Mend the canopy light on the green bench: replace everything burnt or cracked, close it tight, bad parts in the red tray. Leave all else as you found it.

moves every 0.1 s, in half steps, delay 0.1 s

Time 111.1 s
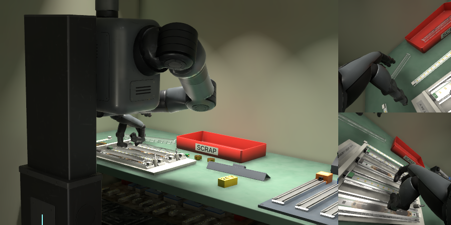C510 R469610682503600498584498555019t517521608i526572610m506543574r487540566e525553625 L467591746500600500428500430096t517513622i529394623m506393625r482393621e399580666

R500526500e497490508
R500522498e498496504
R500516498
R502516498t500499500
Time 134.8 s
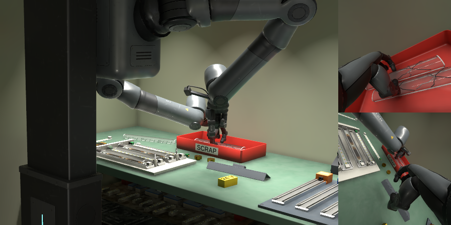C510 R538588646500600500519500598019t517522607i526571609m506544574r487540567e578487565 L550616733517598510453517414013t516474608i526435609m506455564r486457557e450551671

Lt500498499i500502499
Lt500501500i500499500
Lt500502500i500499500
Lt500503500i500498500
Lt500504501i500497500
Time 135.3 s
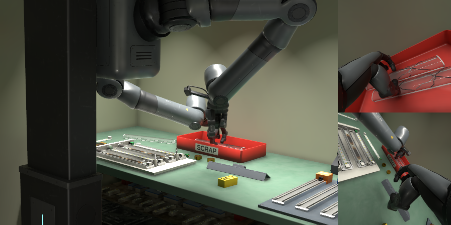C510 R538588646500600500519500598019t517522607i526571609m506544574r487540567e578487565 L550616733517598510453517414013t516474607i526434609m506455564r486457557e450551671

Lt500505501i500496500
Lt500505501
Lt500505501
Lt500505501
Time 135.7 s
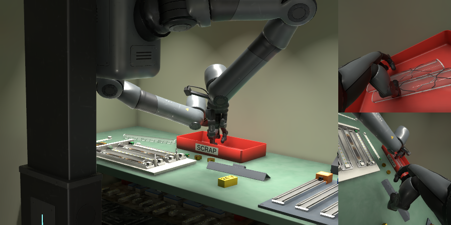C510 R538588646500600500519500598019t517522607i526571609m506544574r487540567e578487565 L550616733517598510453517414018t516477607i526430610m506455564r486457557e450551671

L498502500
L498490500
L498474500
L500446502t500499500m500501503r500501502e476500517
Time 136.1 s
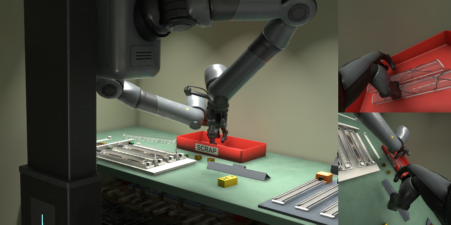C510 R538588646500600500519500598019t517522607i526571609m506544574r487540567e578487565 L550615733517598510453517414022t516481608i526430610m506455564r486457557e450551671

L498428502t501497500m500501507r500501505e470496526
L483426508m500502507r500501505e467496524
L463438519498496502500m500500506r500501505e461500521
L431466537495492505500m500500505r500501505
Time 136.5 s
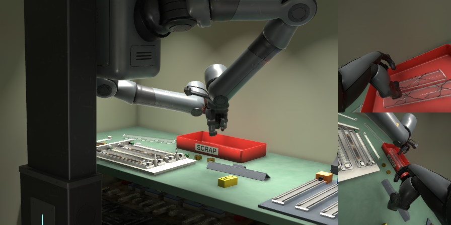C510 R538588646500600500519500598019t517522607i526571609m506544574r487540567e578487565 L548602734518598510453518414020t517479608i526430610m506456570r487458561e444551676

L403490552495488507500r500501504
L389498560495486507500r500501503
L387500560493486507500
L385500560493486509500e433494518
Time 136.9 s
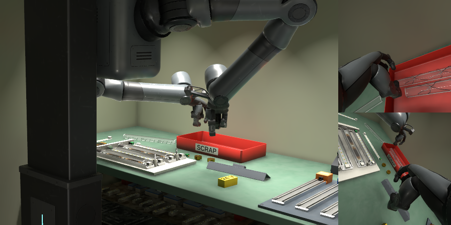C510 R538588646500600500519500598019t517522607i526571609m506544574r487540567e578487565 L530597744513599508459513410019t517478608i526430610m506457574r487460566e431552679

L387500560495486509500e435488518
L387500560495488509500
L387502560493486507500
L390500558493486507500
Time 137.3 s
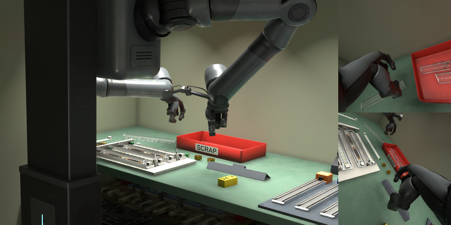C510 R538588646500600500519500598019t517522607i526571609m506544574r487540567e578487565 L505597757506600505468506405019t517479608i526430610m506456575r487460567e417550682

L392502559495488507500
L414522545497490508500
L442540531497492506500
L472544513
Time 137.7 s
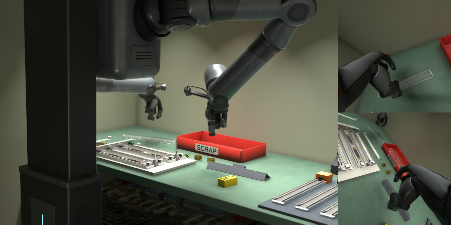C510 R538588646500600500519500598019t517522607i526571609m506544574r487540567e578487565 L482599768501600501477501403019t517479608i526430610m506456575r487460567e408548684

L494534503
L500520498
hold
hold
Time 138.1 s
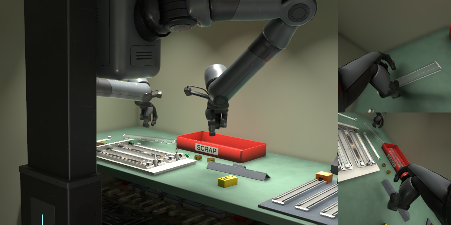C510 R538588646500600500519500598019t517522607i526571609m506544574r487540567e578487565 L479607770500600500478500402019t517479608i526430610m506456575r487460567e408549683

hold
hold
L502510500t500502499i500498499
L502524500
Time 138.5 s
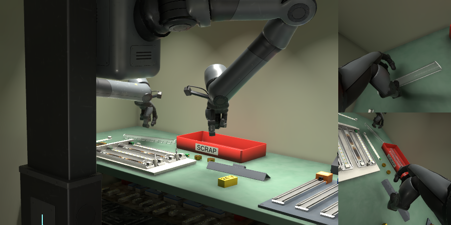C510 R538588646500600500519500598019t517522607i526571609m506544574r487540567e578487565 L479607770500600500478500402019t517479608i526430610m506456575r487460567e408549683

L500546500500498500500t500501500
L500560502i500499500e519506496
L500558500
L500544502
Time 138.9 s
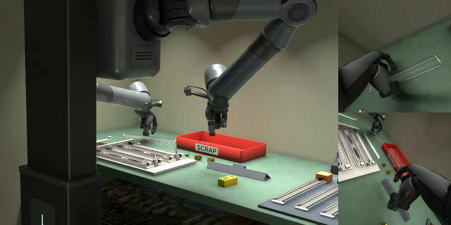C510 R538588646500600500519500598019t517522607i526571609m506544574r487540567e578487565 L479617770500600500479500402021t517480608i526428609m506456575r487460567e411550682

L500530498
L500518498
L498510498
L498510500i500500501
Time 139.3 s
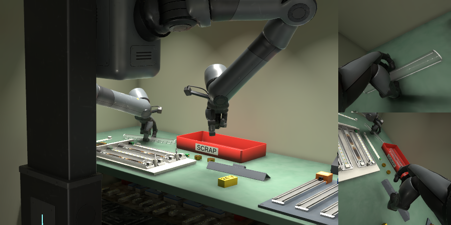C510 R538588645500600500519500598019t517522607i526571609m506544574r487540567e578487565 L479622770500600500479500402021t517480607i526427608m506456575r487460567e414551682

L498510500t500501500
hold
hold
L498500498
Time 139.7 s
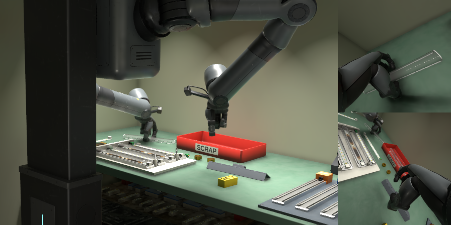C510 R538588646500600500519500598019t517522607i526571609m506544574r487540567e578487565 L479622770500600501479501402021t517480607i526428608m506456575r487460567e414551681

L498492498t500500501i500499502
L498492500
hold
Li500500499
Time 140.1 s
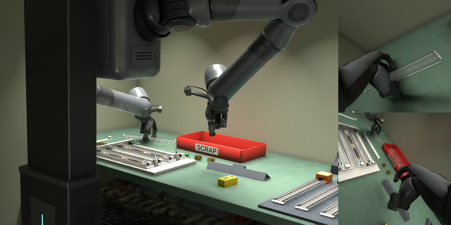C510 R538588646500600500519500598019t517522607i526571609m506544574r487540567e578487565 L479621770500600500479500402022t517480608i526427610m506456575r487460567e413551681

hold
L500498500t500497500i500504499
Lt500495500i499505500
hold
Li499505500
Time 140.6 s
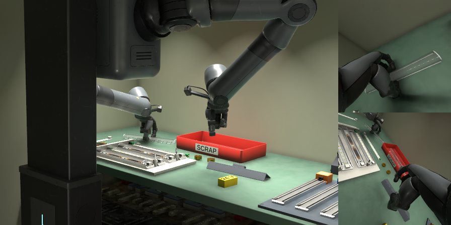C510 R538588646500600500519500598019t517522607i526571609m506544574r487540567e578487565 L479621770500600500479500402018t517478608i526430609m506456575r487460567e413551682

Li499505500
Lt500498500i499505500
Lt500501499i500501499
Lt501497498i500503498m500500498r500500498
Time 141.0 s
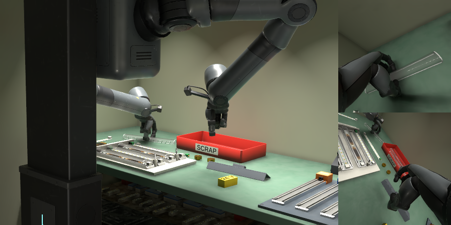C510 R538588646500600500519500598019t517522607i526571609m506544574r487540567e578487565 L479621770500600500479500402014t517476608i526435610m506456575r487460567e413551682

Lt501494497i500505496m500500497r500500497
Li500506497
Lt500493498i499508497m500500497r500500497
Lm500500497r500500497
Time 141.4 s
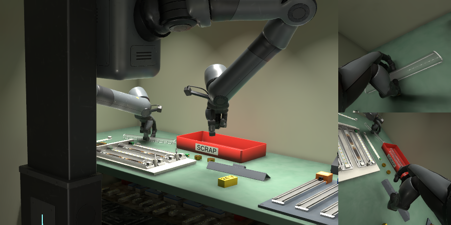C510 R538588646500600500519500598019t517522607i526571609m506544574r487540567e578487565 L479621770500600500479500402012t517474607i526435609m506456572r487460564e413551681

L500498500m500500497
L500494500t501493498m500500497r500500497
L500486500
L500472500m500500497r500499497
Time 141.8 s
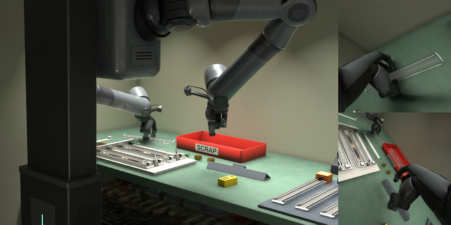C510 R538588646500600500519500598019t517522607i526571609m506544574r487540567e578487565 L479620770500600500479500402012t516474608i526435609m506456568r487460561e413551682

L500464500
L500466500m500500497r500499498
L500474500
L500486500
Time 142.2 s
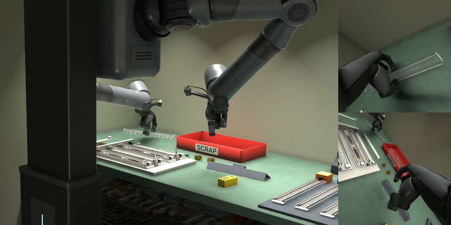C510 R538588646500600500519500598019t517522607i526571609m506544574r487540567e578487565 L479614770500600500479500402012t517474608i526435609m506456565r487459558e411550682

Lm500499499r500499499
hold
hold
L500488500
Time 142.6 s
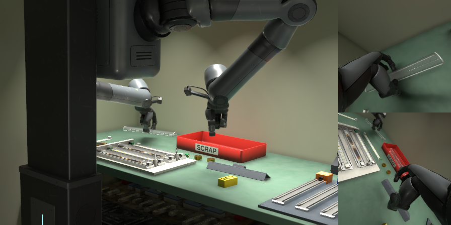C510 R538588646500600500519500598019t517522607i526571609m506544574r487540567e578487565 L479612770500600500479500402012t517474608i526435609m506455564r486458557e410550682

L501474496
L502458484
L502448468500504500500
L505458442500508500500e455500486
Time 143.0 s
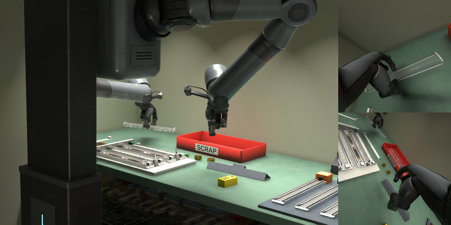C510 R538588646500600500519500598019t517522607i526571609m506544574r487540567e578487565 L479606768500600500479500402013t517474608i526435609m506455563r486458556e408549682

L507478412500510500500
L510492394500512502500
L513496385500514502500
L513498385500516500500
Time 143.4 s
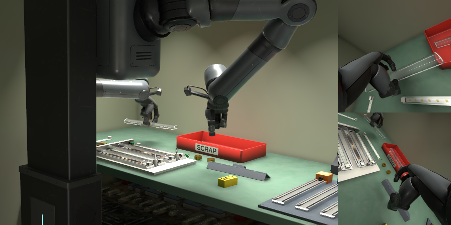C510 R538588646500600500519500598019t517522607i526571609m506544574r487540567e578487565 L481601749499600501471501404013t517474608i526435609m506455563r486458556e398551677

L513500383498514500500
L513500385498514502500
L511502382500514502500e472506464
L510504388500514502500
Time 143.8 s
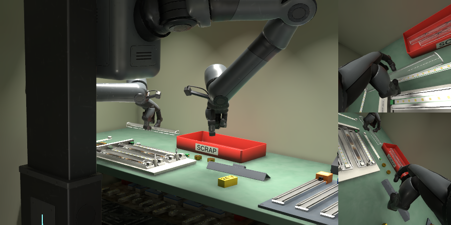C510 R538588646500600500519500598019t517522607i526571609m506544574r487540567e578487565 L484601724499600501461501408013t517474608i526435609m506455563r486458556e391554667

L509512400500512500500
L509534433498508500500
L504554466498504500500
L501550490
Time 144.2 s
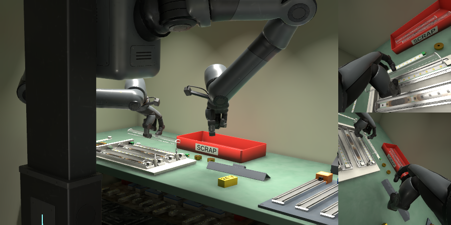C510 R538588646500600500519500598019t517522607i526571609m506544574r487540567e578487565 L486606706499600502454501411013t517474608i526435609m506455563r486458556e387556660

L500536498500502500500
L500516500
hold
hold
